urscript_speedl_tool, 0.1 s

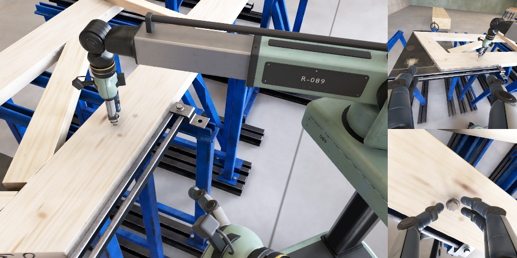R -213 669 674, 0 100 0, -21 0 98, 31, tips 0 -25 146, 12 24 146, -12 24 146. L -34 437 210, -70 48 53, 58 -5 81, 126, tips 0 75 145, 12 -74 147, -12 -74 147. Camera 782, 1 73 68, 100 -1 0

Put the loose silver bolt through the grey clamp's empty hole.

speedl(in_tool([0.000, 0.000, 0.000, 0.00, 0.00, 0.00]), a=5) # right
rq_move(210) # right
set_thumb([0.000, 0.000, 0.000]) # right
set_index([0.000, 0.000, 0.000]) # right
set_middle([0.000, 0.000, 0.000]) # right
speedl(in_tool([0.000, 0.000, 0.000, 0.00, 0.00, 0.00]), a=5) # left
rq_move(0) # left
set_thumb([0.000, 0.000, 0.000]) # left
set_index([0.000, 0.000, 0.000]) # left
set_middle([0.000, 0.000, 0.000]) # left
